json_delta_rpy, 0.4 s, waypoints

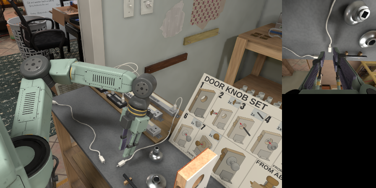R 532 18 69, -31 -1 -95, 4 -100 0, 24. Base. Camera 220 -404 659, 55 62 -56, 77 -64 4

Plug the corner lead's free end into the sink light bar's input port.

{"arm": {"position": {"x": -8.0, "y": -2.2, "z": -8.8}, "rotation": {"roll": -0.4, "pitch": 5.3, "yaw": 2.4}}, "base": {"forward": -0.1, "left": 0.1, "turn_left": 0.0}}
